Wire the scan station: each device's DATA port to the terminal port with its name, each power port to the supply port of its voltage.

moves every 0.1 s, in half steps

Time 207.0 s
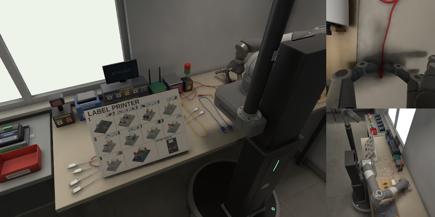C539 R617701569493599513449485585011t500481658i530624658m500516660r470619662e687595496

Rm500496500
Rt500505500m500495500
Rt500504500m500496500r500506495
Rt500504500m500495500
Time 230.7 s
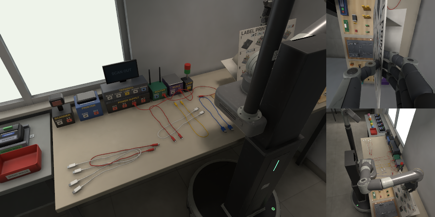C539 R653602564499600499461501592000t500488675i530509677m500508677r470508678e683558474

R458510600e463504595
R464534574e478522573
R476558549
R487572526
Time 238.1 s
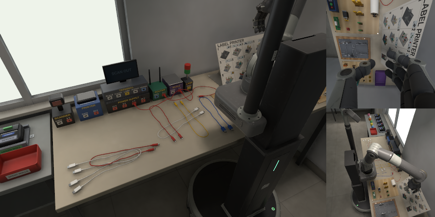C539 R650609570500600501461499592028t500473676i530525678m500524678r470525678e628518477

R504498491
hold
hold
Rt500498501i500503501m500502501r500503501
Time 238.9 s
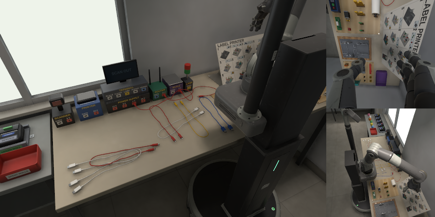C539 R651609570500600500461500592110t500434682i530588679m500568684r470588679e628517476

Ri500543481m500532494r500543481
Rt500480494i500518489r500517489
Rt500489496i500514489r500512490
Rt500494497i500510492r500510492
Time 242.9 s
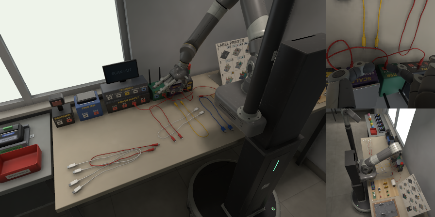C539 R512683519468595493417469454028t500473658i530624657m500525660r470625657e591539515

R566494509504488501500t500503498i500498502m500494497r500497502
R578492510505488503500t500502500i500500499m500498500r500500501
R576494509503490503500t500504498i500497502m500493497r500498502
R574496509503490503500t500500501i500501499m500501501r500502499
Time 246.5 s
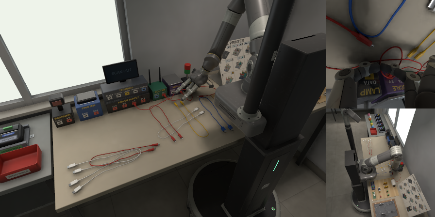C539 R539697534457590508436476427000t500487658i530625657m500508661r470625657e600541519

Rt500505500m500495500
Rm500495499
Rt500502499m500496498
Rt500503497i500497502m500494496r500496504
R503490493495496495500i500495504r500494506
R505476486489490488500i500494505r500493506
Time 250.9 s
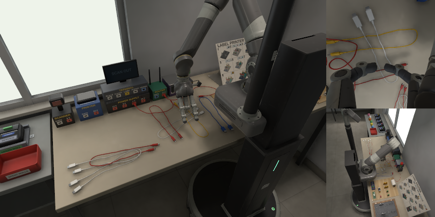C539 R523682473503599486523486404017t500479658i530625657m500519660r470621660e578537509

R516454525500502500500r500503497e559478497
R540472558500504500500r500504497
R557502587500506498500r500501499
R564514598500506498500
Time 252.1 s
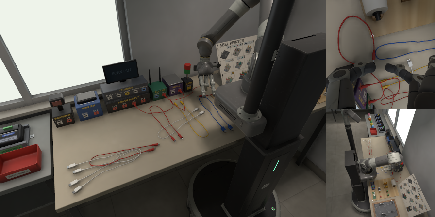C539 R560683527501599485512485402023t500476658i530625657m500522660r470623659e620540516

R522538532502504500500
R507524513
hold
R500500498
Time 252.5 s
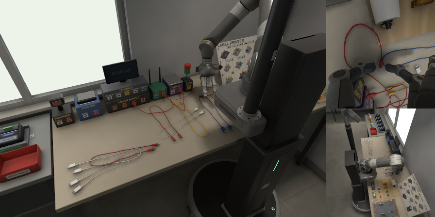C539 R563688532501599486510486402023t500476658i530625657m500522660r470623659e621544519

hold
R493504497r500502498
R470522486500498500500t500502499i500498502m500497498r500501499e478520521
R453538476t500503500i500501500m500498500r500502498
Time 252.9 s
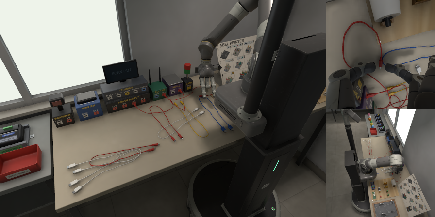C539 R560690530501599486511486402022t500476658i530624657m500521660r470622659e619546521

R467538481500498500500t500502499i500498501m500497499r500502498
R489530490t500502499i500495504m500497499r500498501
R501526496t500499500i500500499m500501500r500503497
R500524498t500501500i500503497m500498500r500503497
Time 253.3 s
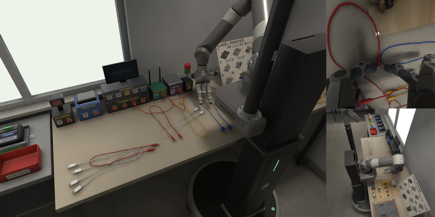C539 R556698527501599486512486402017t500478657i530617663m500518659r470618663e613551526

R500514498t500501500i500502498m500498500r500502499
Rt500501500i500506494m500499500r500505495
Rt500501501i500505496m500502501r500505496
Rt500504501i500508493m500497501r500505495
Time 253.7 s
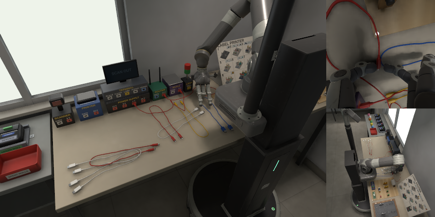C539 R556700527501599486511486402016t500478657i530618663m500518659r470622659e612552527

Rt500505501i500507494
R500500500t500505500
Rt500505500m500495500
Rm500495500
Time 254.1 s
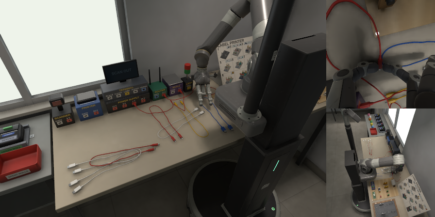C539 R556700527501599486511486402007t500483658i530624658m500514660r470624657e612552527

Rt500504500m500495500
Rt500500499m500499499
Rt500501498i500498502m500496497r500497503
Ri500495505r500495504
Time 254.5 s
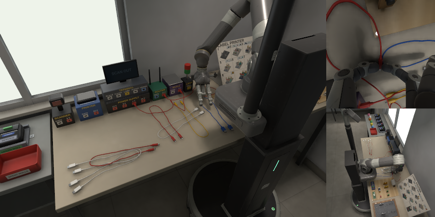C539 R556700527501599486511486402005t500484658i530624657m500512660r470624657e612552527

Rt500503498i500493506m500496498r500493506
Ri500493506r500492506
Ri500493505r500493505
Rr500493505
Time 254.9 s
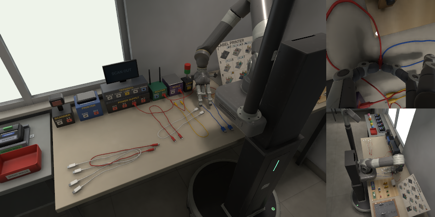C539 R556700527501599486511486402005t500484658i530616664m500512660r470616664e612552527

R501498504r500494504
R503496514i500495503r500495504
R503494522i500494504r500495504
R502500524i500494504r500495503
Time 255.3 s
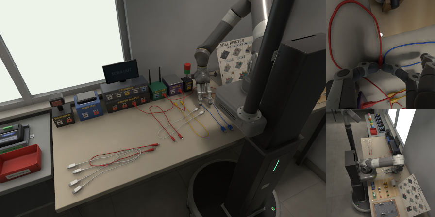C539 R556699530501599486511486402005t500484658i530610668m500512660r470609668e613552527

R503506522t500502499i500497502m500497499r500497502
R503506514t500501500i500502499m500499500r500501499
Rt500499500i500504497m500501500r500504498
Rt500497500m500503500
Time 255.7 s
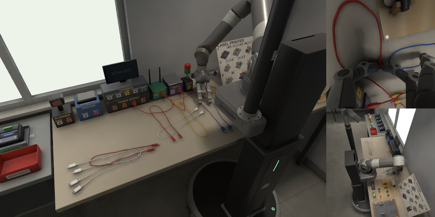C539 R557700533501599486511486402005t500484658i530609669m500512660r470608669e614553528

Rt500496500m500504500
Rt500495500i500506496m500506500r500505496
Ri500509493r500509493
Ri500510492r500511491
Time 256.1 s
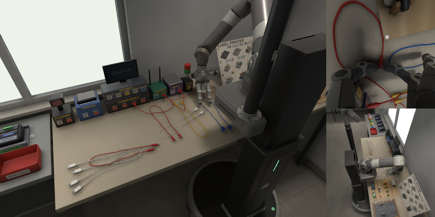C539 R557700533501599486511486402015t500479658i530615665m500518660r470614665e614553528

Ri500508493r500509493
Ri500506496m500501500r500506495
R501496496t500497500m500503500r500504497
R507480484i500502499m500503500
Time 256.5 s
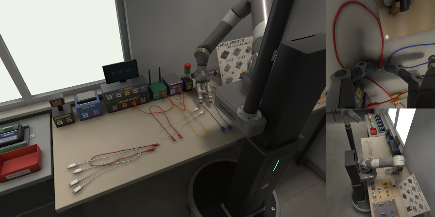C539 R557700533501599486511486402018t500478658i530624657m500519660r470623658e614553527

R514466472
R519462469
R521464483
R524478525
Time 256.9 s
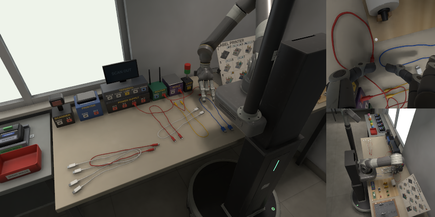C539 R561692527501599486512486402022t500476658i530625657m500522660r470625657e618545521

R525492556
R516500541
R503500514
R500500500
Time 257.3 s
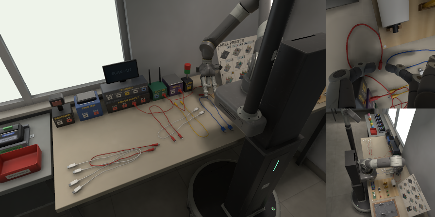C539 R564691535501599486511486402022t500476658i530625657m500522660r470625657e622546521

hold
hold
R500502500500502500500t500502500m500499500
R503518493500508500500t500503499m500498499
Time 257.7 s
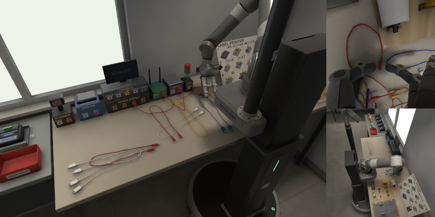C539 R564691535501599486511486402022t500476658i530625657m500522660r470625657e621546521

R505536486500512500500t500504499i500497502m500495498r500496504
R503536487500510500500t500501500i500500499m500499500r500500499
R500526492t500501499i500499500m500497499r500498501
R501522494t500501501i500503498m500499501r500502498e497516513
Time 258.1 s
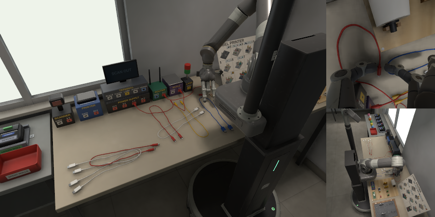C539 R565698533500599486504486401017t500479657i530623658m500519659r470622658e620550524

R499520496t500501500i500501500m500498500r500501499
Rt500501501i500501499m500500501r500502499
R500502500t500501499i500498502m500497499r500500501
Rt500504500i500499500m500496500r500501500
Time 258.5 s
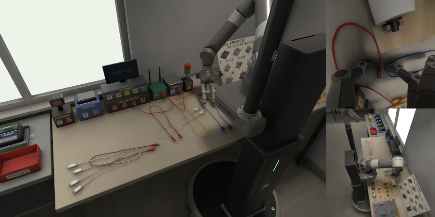C539 R565701533500599486504486401014t500480658i530623659m500517660r470625657e619552526

Rt500505500i500502498m500495500
Rm500496501
Rt500504500m500496500
Rt500504500m500495500
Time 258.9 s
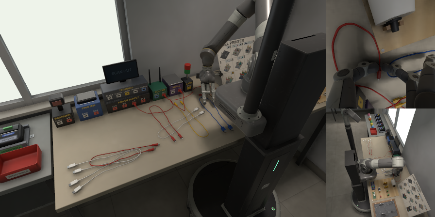C539 R565701533500599486504486401004t500484658i530621660m500512660r470623658e619552526

Rt500504500m500495500
Rt500504500m500496500
Rt500504500
Rt500500499m500498499
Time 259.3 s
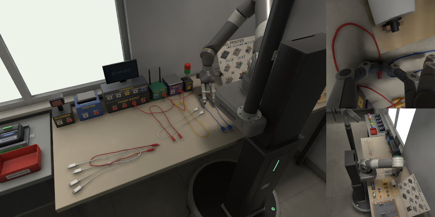C539 R565701533500599486504486401000t500488658i530621660m500509661r470623659e619552526

Rt500502498i500501499m500495497r500499500
Rt500503497i500497502m500492495r500495504
Rt500505497i500493505m500491495r500492506
Ri500493506r500493505
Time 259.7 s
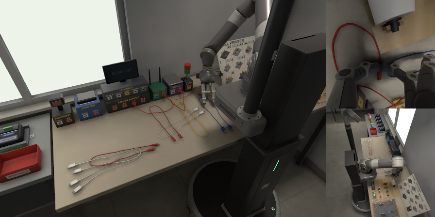C539 R565701533500599486504486401000t500488658i530615665m500508660r470615665e619552526

Ri500495503r500495503
Ri500498501m500491495r500499501
Rt500505497i500497502r500501499
Ri500493504
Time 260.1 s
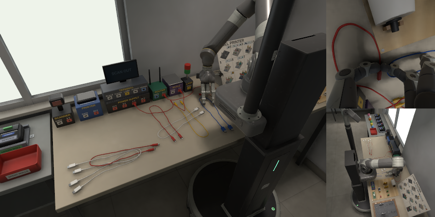C539 R565701533500599486504486401000t500488658i530609669m500508660r470606671e619552526

R500496498
R499470496500502500500
R494444491i500496502
R475440471500508500500i500496502r500505497
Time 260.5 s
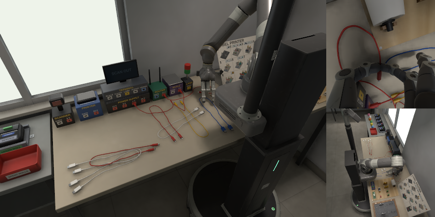C539 R564694532500599486504486401000t500488658i530602673m500508660r470603674e620547522

R453446447500512500500
R439454432500512500500i500496502
R438456426500512500500
R440458428498514500500
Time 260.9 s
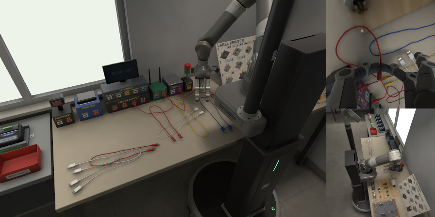C539 R552683518499599487494487401000t500488658i530598675m500508660r470607671e613537515

R439458430498514500500
R437458431498514500500
R436458429498512500500e467478475
R438458428498512500500e469480474
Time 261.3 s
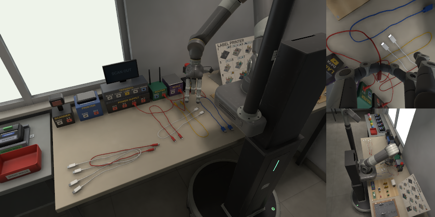C539 R538674502498599487484487402000t500488658i530597676m500508660r470608671e604531508

R438458428498514500500e466480471
R436458427498514500500e465480471
R436458427499512502500
R436460429499512502500
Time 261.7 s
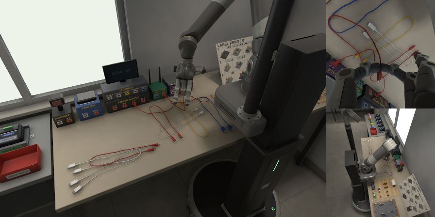C539 R524665486496599487474486405000t500488658i530597676m500508660r470608671e596526500

R436462429498514500500
R434468427498514500500
R430474428498512500500
R428482429498512500500
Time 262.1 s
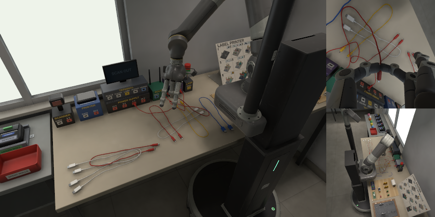C539 R509657470495599487464486408000t500488658i530597676m500508660r470608671e585524494

R426490429500514500500
R424496429500514502500
R424500429499512502500
R424502431499512502500
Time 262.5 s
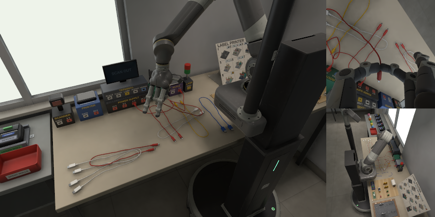C539 R492656454494599488454486412000t500488658i530597676m500508660r470608671e569527490

R422502432500514502500
R424502429500514502500
R424502429499512502500
R424502431499512502500
